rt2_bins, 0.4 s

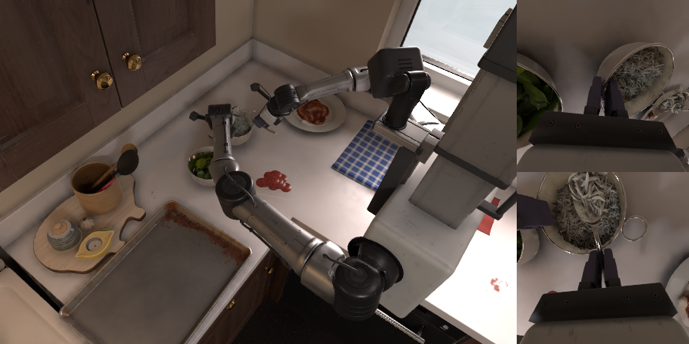R 632 -190 1009, 50 13 -85, 24 -97 0, 9. L 700 -72 980, 23 -32 -92, 17 -92 36, 10. Base. Camera 40 642 1996, 35 -51 -78, -77 -64 7

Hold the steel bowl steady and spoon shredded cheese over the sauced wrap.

0 109 96 127 129 126 80 254 128 128 128 128 128 128 231 128 128 128
